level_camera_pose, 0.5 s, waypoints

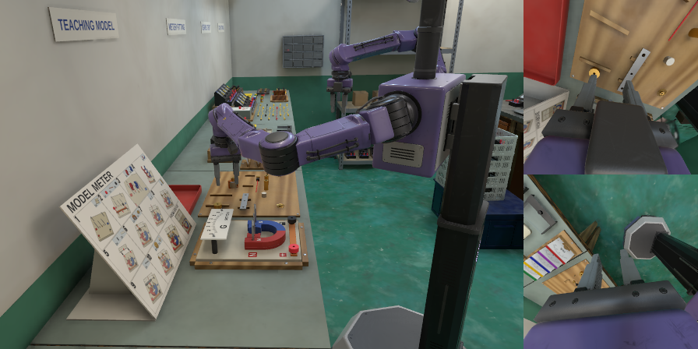R 306 314 1566, 0 100 0, 93 0 -37, 35. L -125 466 1187, 1 100 -1, 98 -1 19, 50. Base. Camera 558, -1 35 94, 100 2 0
R577578642500600500593500463035 L469616547501600499598499519050 B500500500

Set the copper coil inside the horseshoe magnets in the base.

L470622586500600500594500534050
